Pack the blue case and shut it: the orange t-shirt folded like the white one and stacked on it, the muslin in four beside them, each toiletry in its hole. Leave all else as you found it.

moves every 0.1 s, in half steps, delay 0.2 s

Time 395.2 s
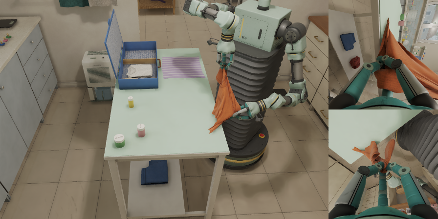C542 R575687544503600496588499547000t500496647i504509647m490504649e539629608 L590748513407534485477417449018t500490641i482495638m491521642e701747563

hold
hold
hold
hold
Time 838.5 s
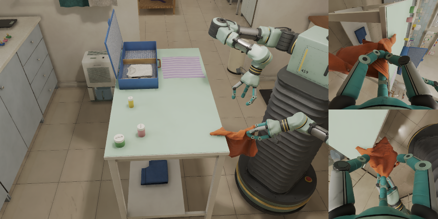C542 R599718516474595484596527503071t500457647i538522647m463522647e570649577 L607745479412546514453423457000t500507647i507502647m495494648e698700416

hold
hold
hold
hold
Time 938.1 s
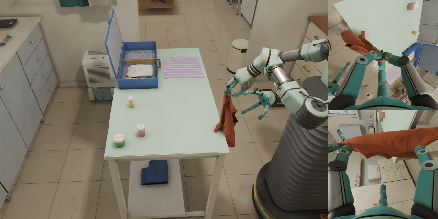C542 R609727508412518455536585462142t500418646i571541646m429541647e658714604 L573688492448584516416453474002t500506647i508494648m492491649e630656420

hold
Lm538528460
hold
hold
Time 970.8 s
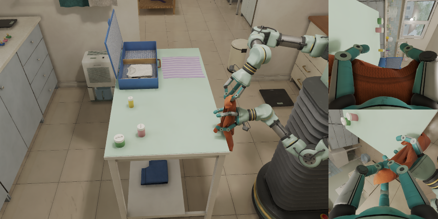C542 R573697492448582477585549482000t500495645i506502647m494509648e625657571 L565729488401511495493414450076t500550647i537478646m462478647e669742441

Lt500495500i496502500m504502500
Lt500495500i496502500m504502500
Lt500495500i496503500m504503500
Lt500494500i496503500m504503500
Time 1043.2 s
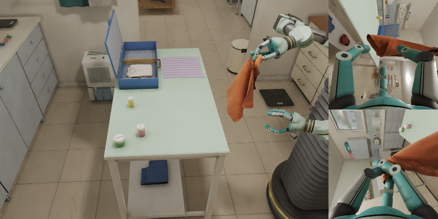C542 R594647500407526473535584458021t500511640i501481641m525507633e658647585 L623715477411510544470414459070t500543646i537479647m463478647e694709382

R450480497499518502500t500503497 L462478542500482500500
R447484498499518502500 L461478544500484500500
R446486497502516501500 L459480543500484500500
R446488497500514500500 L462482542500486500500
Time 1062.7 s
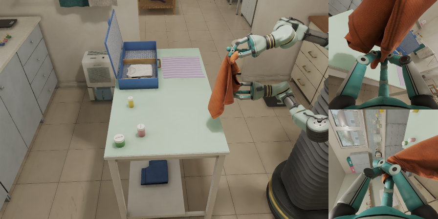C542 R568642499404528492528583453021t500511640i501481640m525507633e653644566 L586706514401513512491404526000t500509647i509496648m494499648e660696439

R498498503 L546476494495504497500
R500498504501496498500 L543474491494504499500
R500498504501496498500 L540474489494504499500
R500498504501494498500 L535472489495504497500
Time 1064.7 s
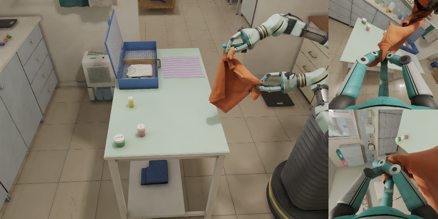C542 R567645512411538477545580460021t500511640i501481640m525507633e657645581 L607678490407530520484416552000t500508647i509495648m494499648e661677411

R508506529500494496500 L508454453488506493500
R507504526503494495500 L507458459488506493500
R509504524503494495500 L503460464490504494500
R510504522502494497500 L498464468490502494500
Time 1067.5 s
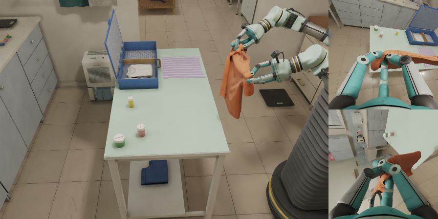C542 R581652529420550466559575471020t500510640i501481640m524507634e667647602 L585652465414550514477439576000t500509647i508496648m494500648e666652400

hold
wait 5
B501499500
B506497500
B512493500
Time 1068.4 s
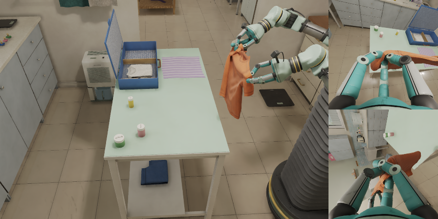C542 R581652529420550466559575471020t500510640i501481640m524507634e667647602 L585652465414550514477439576000t500509647i508496648m494500648e666652400

B519489500
B525485500
R495504511500500500500 B531482501
R498502511 B536479501
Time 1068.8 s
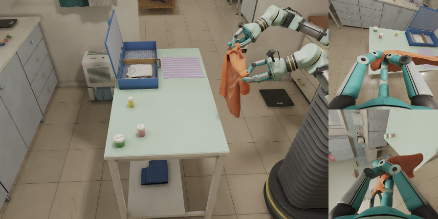C542 R576652531420550466559575471020t500510640i501481640m524507634e663647604 L579652467414549514477438575000t500509647i508496648m494500648e662652403

B541476501
B545474500
B548472500
B550471500
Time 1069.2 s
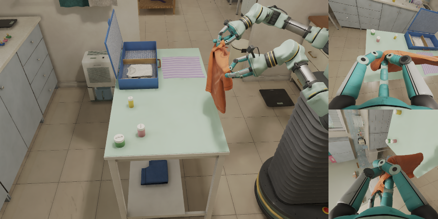C542 R559652539420549465559575471020t500510640i501481640m524507634e647647612 L563652476414550514477439575000t500509647i508496648m494500648e647652410

B552470501
B553469501
B553469501
B552469501
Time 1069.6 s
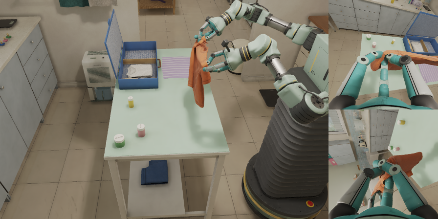C542 R537652551420549465559575471020t500510640i501481640m524507634e626647623 L541653487414550514477439575000t500509647i508496648m494500648e625652421

B550471500
B547472500
B544474501
B540476501
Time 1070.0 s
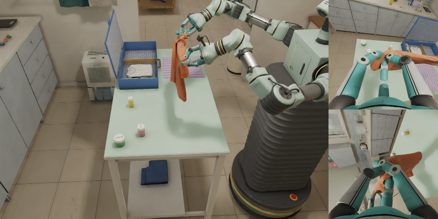C542 R514653563420549465559575471020t500510640i501481640m524507634e603647635 L518653499414550514477439576000t500509647i508496648m494500648e603652433

B535480500
B530483500
B525486501
B518489501
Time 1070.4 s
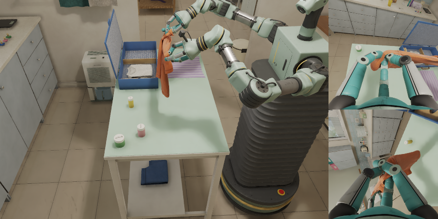C542 R498653571420549465559575471020t500510640i501481640m524507634e586647644 L502653507414550514476439576000t500509647i508496648m494500648e586652442

B511493500
B505497500
hold
hold
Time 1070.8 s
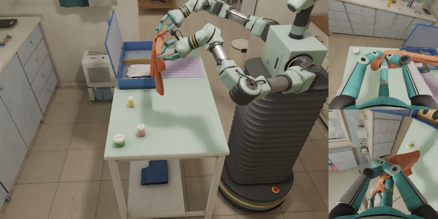C542 R491653574421549465560575471020t500510640i501481640m524507634e577647649 L495653511414550514476439575000t500509647i508496648m494500648e577652446

hold
hold
hold
hold
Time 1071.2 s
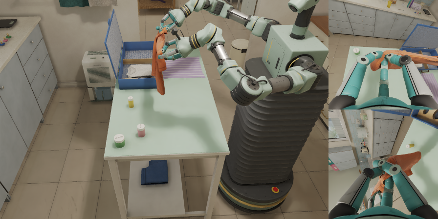C542 R492652574420549465559575471020t500510640i501481640m524507634e577647649 L496652510414550514477439575000t500509647i508496648m494500648e577652446

hold
hold
hold
hold
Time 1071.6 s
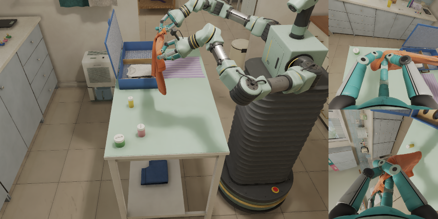C542 R491652574420549465559575471020t500510640i501481640m524507634e577647649 L495653510414550514476439575000t500509647i508496648m494500648e577652446

hold
R503498499500500500500 L503498499500500500500
hold
hold
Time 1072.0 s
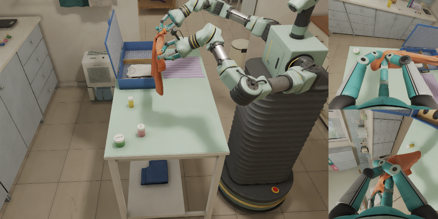C542 R491652574420549465559575471020t500510640i501481640m524507634e577647649 L495652510414550514476439575000t500509647i508496648m494500648e577652446

hold
hold
hold
hold
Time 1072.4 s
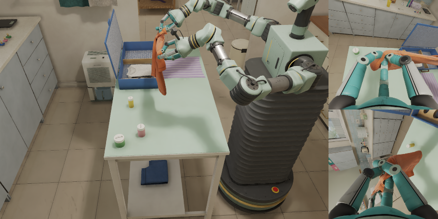C542 R491652573420549465559575470020t500510640i501481640m524507634e577647648 L495653510415550514477439576000t500509647i508496648m494500648e577652446

hold
hold
hold
hold
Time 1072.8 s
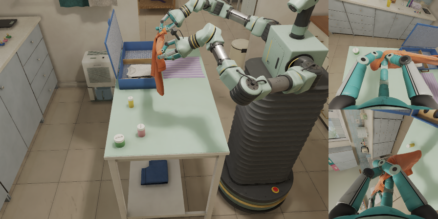C542 R491652573420549464559575470020t500510640i501481640m524507634e577647648 L495653510415550514477439576000t500509647i508496648m494500648e577652446

hold
hold
hold
hold
hold
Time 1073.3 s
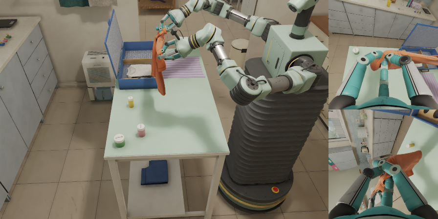C542 R491652573420549464559575470020t500510640i501481640m524507634e577647648 L495652510415550514477439576000t500509647i508496648m494500648e577652446

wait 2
R491502499 L491502492
R480506495503502499500 L480506487
R470512491 L470510484500498500500
R464514489503504499500 L467512482
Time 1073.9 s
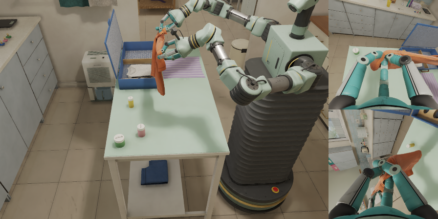C542 R491652573420549464559575470020t500510640i501481640m524507634e576647648 L495653510415550514477439576000t500509647i508496648m494500648e577652446

R462516488 L467514482500496500500
R462518488503504499500 L467516482
R464520489501504498500 L467518482500496500500
R464522489501504498500 L468520480
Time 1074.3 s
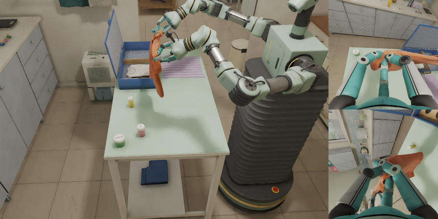C542 R485654571420550466559575470020t500510640i501481640m524507634e573648644 L490655509415550514476439576000t500509647i508496648m494500648e576654447

R466524490501506498500 L468522480501496498500
R467526489 L468526480
R469528490503506499500 L471528482499496497500
R470532491 L473530483
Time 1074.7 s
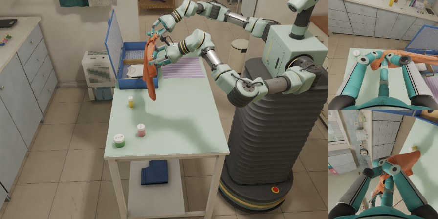C542 R479658569420551467560574469020t500510640i501481640m524507634e570650639 L484658506415551513475439575000t500509647i508496648m494500648e575656448

R474534493503506499500 L476530485
R478536493504506498500 L479534485
R483536497 L484536488498496499500
R488538497504506498500 L489538488
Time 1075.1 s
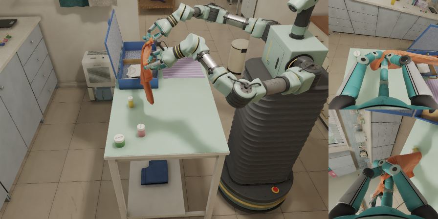C542 R474663567420551470559574468020t500510640i501481640m524507634e568652635 L479663504415552512474439575000t500509647i508496648m494500648e574659450

R494542499 L494540491499496497500
R499544502502504497500 L500544493500496496500
R505550503503502495500 L506550494499498494500
R510554504504502493500 L510554495499498494500
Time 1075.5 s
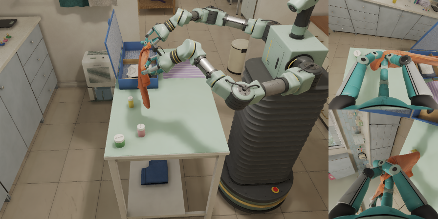C542 R471669566420553473559573467020t500510640i501481640m524507634e566655632 L476669503416553511472440575000t500509647i508496648m494500648e574662450

R516558505504500493500 L515558495500498493500
R520560505504500493500 L519558496500498493500
R522558507504500493500 L521556497500498493500
R525554506504500493500 L525556497498498492500
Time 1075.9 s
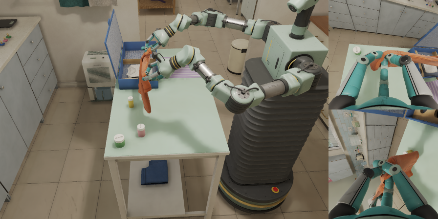C542 R472678566421556474562572467020t500510640i501481640m524507634e566658632 L477678503418556511470441575000t500509647i508496648m494500648e574666450

R529552506504500490500 L531552496498498492500
R536550506504500490500 L537550497498498492500
R544548509505502492500 L544548497498498492500
R550546507505502492500 L549544497498498492500
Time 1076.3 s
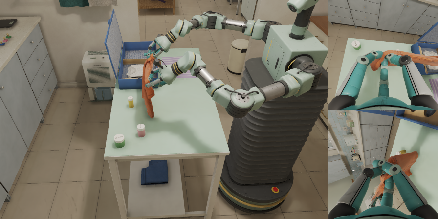C542 R475687566424559474564570468020t500510640i501481640m524507634e567662634 L481687503420559510467443575000t500509647i508496648m494500648e575670448

R555544506504500493500 L555544499498498492500
R557542507503500492500 L558544498499498490500
R559542508504500490500 L559542499499498490500
R559542508505500492500 L559540499499498490500
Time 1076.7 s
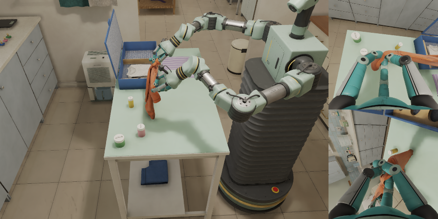C542 R482695567426563476567567469020t500510640i501481640m524507634e568665637 L488695504423563510465445576000t500509647i508496648m494500648e577673445

R559542508505500492500 L558540498499498490500
R557540507505500492500 L556540497499498490500
R557538507505500489500 L555538499499500490500
R556538509505500489500 L556536497497500489500
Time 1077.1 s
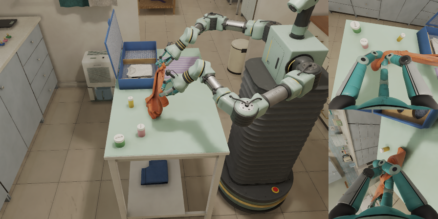C542 R492702567429566476570564470020t500510640i501481640m524507634e570667641 L497702504426567509462447576000t500509647i508496648m494500648e579676441

R557536507505500489500 L557536500497498489500
R557536507505500489500 L557534500497498489500
R557534507505500492500 L557534500499498490500
R557534507505500492500 L556532497498498492500
